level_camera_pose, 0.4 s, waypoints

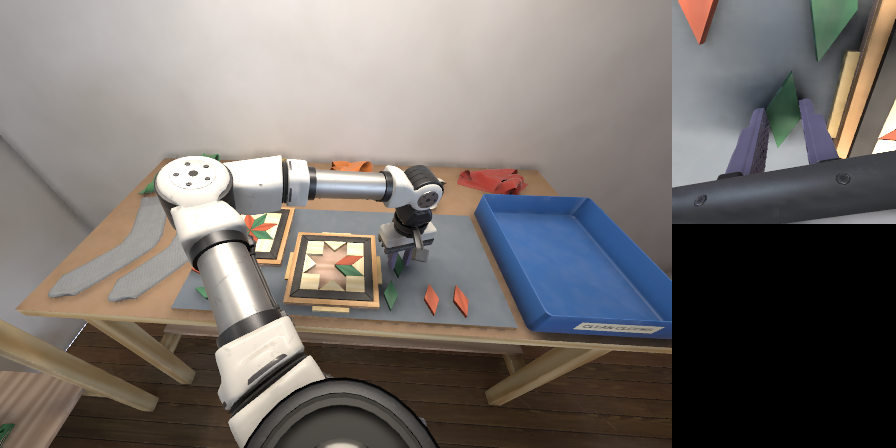R 153 514 386, 0 100 1, -97 0 -26, 29. Base. Camera 545, 0 71 71, 100 0 0
R538628346500600501403500474029 B500500500

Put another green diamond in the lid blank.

R538625347500600501403500474025
